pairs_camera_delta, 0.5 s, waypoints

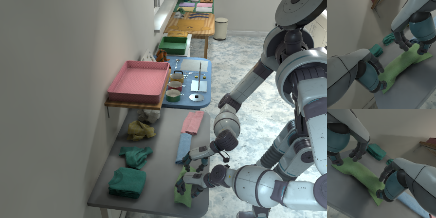R 159 317 1476, -17 79 59, -98 -20 -2, 30, tips 21 33 153, 30 83 154, 6 83 154. L 121 404 1351, -18 79 59, 89 39 -25, 30, tips 21 -32 153, 30 -83 154, 6 -83 154. Base. Camera 1892, -1 -83 -56

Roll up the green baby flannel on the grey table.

R: position x=+3 y=+4 z=+6 rotation rx=-0.6 ry=+2.4 rz=+0.4 grip=+6 thumb thumb_x=+0 thumb_y=-3 thumb_z=+0 index index_x=+0 index_y=+3 index_z=+0 middle middle_x=+0 middle_y=+3 middle_z=+0 | L: position x=+2 y=+6 z=+3 rotation rx=-0.7 ry=+0.8 rz=-1.1 grip=+6 thumb thumb_x=+0 thumb_y=+3 thumb_z=+0 index index_x=+0 index_y=-3 index_z=+0 middle middle_x=+0 middle_y=-3 middle_z=+0 | base forward=+0 left=+0 turn_left=+0.0
